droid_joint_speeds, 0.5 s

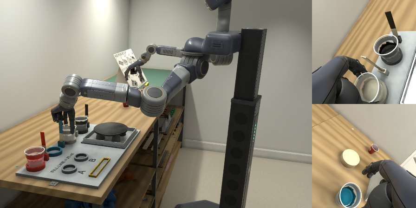R joints 40 84 -82 64 76 -58 9, 671 -241 122, 0 0 -100, 97 26 0, 84, tips 15 -3 124, 24 96 126, 7 96 125, -10 40 66, -21 39 60. L joints 77 72 -67 53 92 -75 -52, 494 559 74, -1 -3 -100, -93 37 0, 58, tips 16 -7 125, 24 -79 125, 6 -79 125, -10 -43 56, -22 -42 51. Torso joints 576. Base. Camera -354 1399 538, 44 -85 -29, -88 -47 4

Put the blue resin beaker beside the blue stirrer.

[0.01, -0.01, -0.06, 0.01, 0.01, 0.05, 0.01, 0.12, 0.000, 0.000, 0.000, 0.000, 0.000, 0.000, 0.000, 0.000, 0.000, 0.000, 0.000, 0.000, 0.000, 0.000, 0.000, 0.01, 0.11, 0.03, 0.06, 0.04, -0.08, 0.10, 0.21, 0.000, 0.007, 0.000, -0.002, -0.021, 0.000, 0.000, -0.022, 0.000, 0.001, 0.006, 0.016, -0.001, 0.003, 0.013, 0.001, 0.000, 0.000, 0.000]
